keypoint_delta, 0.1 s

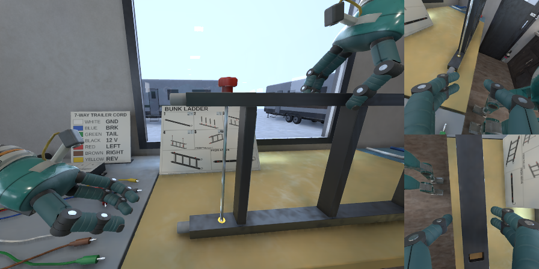R 251 -6 273, -26 96 10, -8 -12 99, 69, tips 0 -44 145, 12 42 147, -12 43 147. L -130 170 179, 86 50 7, 24 -28 -93, 44, tips 0 31 145, 12 -30 147, -12 -30 146. Base. Head 0 14. Camera 294, 0 24 97, 100 0 0

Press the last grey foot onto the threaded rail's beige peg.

R500478500500501496500499504t500500500i500501500m500500500 L500499500501500496499502504t500499500i500500500m500500500 E499501
